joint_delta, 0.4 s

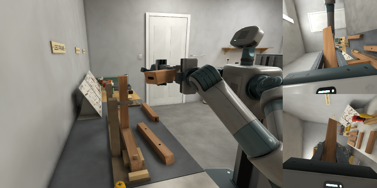R joints 92 15 -82 96 -13 17 18, 546 262 425, -13 99 5, -1 5 -100, 43. L joints 48 56 -13 117 -47 60 -122, 507 197 422, 11 -99 -6, -1 5 -100, 43. Torso joints 589. Base. Camera 664 898 514, 0 -97 -26, -100 0 -1

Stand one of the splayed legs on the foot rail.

R500500500501500498500534 L504500499500499502500490 B500500500
